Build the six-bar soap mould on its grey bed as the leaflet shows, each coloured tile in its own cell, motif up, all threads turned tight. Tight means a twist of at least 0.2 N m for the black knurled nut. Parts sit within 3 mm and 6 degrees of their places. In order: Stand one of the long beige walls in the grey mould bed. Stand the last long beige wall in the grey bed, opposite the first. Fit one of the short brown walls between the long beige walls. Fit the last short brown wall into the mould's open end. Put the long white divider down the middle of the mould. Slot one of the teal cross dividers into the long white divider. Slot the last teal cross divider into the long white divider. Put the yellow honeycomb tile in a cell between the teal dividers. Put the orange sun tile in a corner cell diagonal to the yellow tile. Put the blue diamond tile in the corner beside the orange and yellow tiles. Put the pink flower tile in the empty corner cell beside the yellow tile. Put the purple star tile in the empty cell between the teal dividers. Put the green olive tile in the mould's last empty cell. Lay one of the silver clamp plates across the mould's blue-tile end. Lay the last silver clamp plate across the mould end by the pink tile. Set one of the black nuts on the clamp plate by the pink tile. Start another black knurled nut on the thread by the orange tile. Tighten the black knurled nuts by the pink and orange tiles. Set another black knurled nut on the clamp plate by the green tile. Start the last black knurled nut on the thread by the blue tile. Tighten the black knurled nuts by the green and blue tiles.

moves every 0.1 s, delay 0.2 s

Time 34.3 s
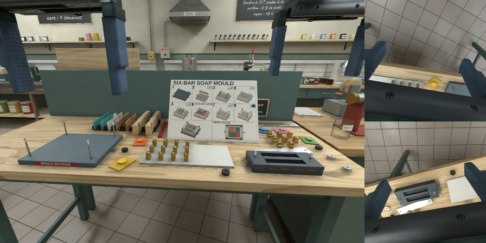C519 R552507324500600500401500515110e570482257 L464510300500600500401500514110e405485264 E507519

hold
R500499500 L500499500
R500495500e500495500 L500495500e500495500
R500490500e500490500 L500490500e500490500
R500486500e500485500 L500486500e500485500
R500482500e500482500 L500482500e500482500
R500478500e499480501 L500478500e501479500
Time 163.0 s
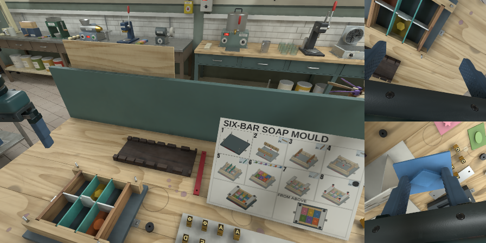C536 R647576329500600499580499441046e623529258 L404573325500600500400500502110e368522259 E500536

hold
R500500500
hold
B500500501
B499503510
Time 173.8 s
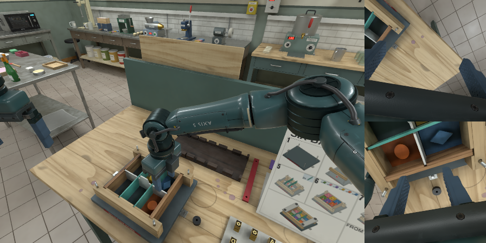C536 R484618331500600500560500580050e550537307 L404573325500600500400500502110e368522259 E500536

R500500500 B497488488
B495481482
B494476477
B493471473
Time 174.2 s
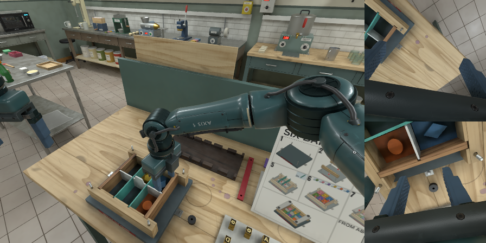C536 R484618331501600499560500580050e549537308 L404573325500600500400500502110e367522258 E500536

B492468469
B491466467
B491465466
B491465467
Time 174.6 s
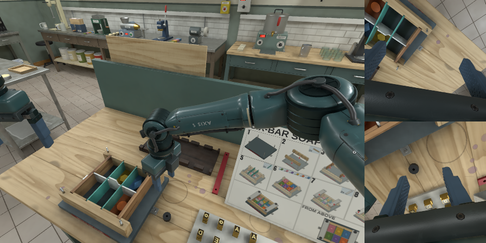C536 R484618331500600499560500580050e547537308 L404573325500600500400500502110e366522258 E500536

B492467468
B493471471
B494475475
B495479480
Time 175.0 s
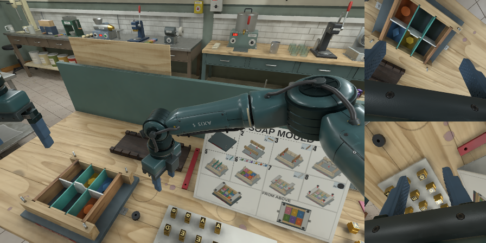C536 R484618331500600499560500580050e547537308 L404573325500600500400500502110e366522258 E500536

B496485485
B498491492
hold
hold
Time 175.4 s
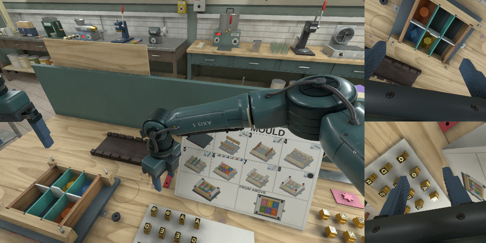C536 R484618331500600499560500580050e549537308 L404573325500600500400500502110e367522259 E500536

hold
hold
hold
R506498498500501500495
